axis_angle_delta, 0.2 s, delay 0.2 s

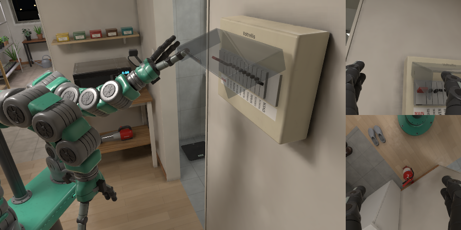R 559 -214 1161, 0 0 -100, 0 100 0, 126, tips 0 -75 146, 12 74 147, -12 74 147. L 720 106 1564, 73 40 55, 48 -88 0, 126, tips 0 75 146, 12 -74 147, -12 -74 147. Camera 944 -634 1738, -29 84 -46, 95 30 -5

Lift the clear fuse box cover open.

right position: 0.0 0.0 0.0
left position: 0.6 0.5 5.2; rotation: -0.42 0.89 0.16 4.5; thumb: 0.0 0.0 0.0
